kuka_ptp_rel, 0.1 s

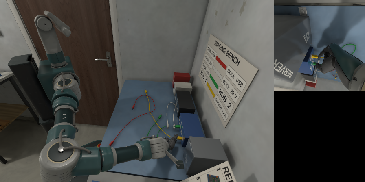R joints 90 102 -109 98 -56 33 -45, 484 -494 896, 94 33 -11, -13 3 -99, 10, tips 12 32 124, 15 69 125, 6 44 66, -10 42 59, -22 41 54. Torso joints 637. Base. Camera 117 -778 1509, 37 72 -59, 89 -46 -1

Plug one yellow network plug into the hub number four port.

PTP_REL {A1 -0.67, A2 2.10, A3 2.58, A4 2.59, A5 -1.60, A6 1.51, A7 2.30}
GRIP(10.3)
SET_thumb({thumb_x 1.0, thumb_y -0.5, thumb_z -0.2})
SET_index({index_x 0.0, index_y -1.3, index_z 0.1})
SET_ring({ring_x 0.0, ring_y 0.9, ring_z -0.1})
SET_base({forward -0.4, left 0.1, turn_left -0.04})
